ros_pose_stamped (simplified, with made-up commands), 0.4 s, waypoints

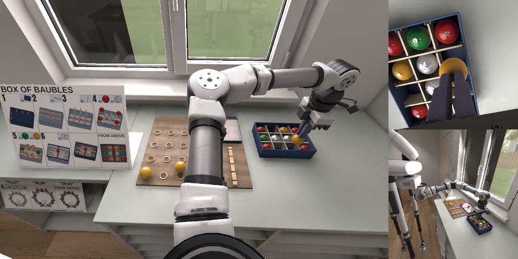R 760 -228 115, 0 0 -100, -97 -24 0, 5. Base. Head 16 45. Camera 248 22 560, 68 19 -71, 28 -96 0
pose: {position: {x: 0.7597, y: -0.2280, z: 0.1149}, orientation: {x: 0.788, y: -0.616, z: 0.001, w: 0.002}}
gripper: {position: 0.0055}
base: {forward: 0.0000, left: 0.0000, turn_left: 0.000}
head: {pan: 0.279, tilt: 0.787}

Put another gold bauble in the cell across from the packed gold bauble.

pose: {position: {x: 0.7588, y: -0.2281, z: 0.0899}, orientation: {x: 0.788, y: -0.616, z: 0.000, w: 0.003}}
gripper: {position: 0.0068}
base: {forward: 0.0000, left: 0.0002, turn_left: 0.000}
